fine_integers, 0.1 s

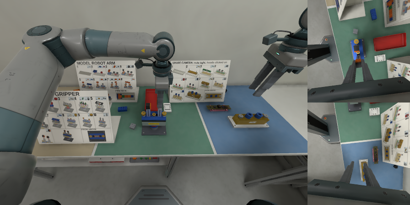R 499 -441 307, 0 0 -100, 97 -24 0, 38. L 501 -31 224, 0 0 -100, 100 -1 0, 20. Base. Head 0 46. Camera 136 -3 608, 69 0 -72, 0 -100 0
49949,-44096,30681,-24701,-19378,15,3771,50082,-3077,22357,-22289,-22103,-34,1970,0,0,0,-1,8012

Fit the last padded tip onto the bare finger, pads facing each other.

49941,-44088,30685,-24709,-19384,20,3771,50099,-3384,21969,-22287,-22120,-28,24,3,11,3,-7,8014
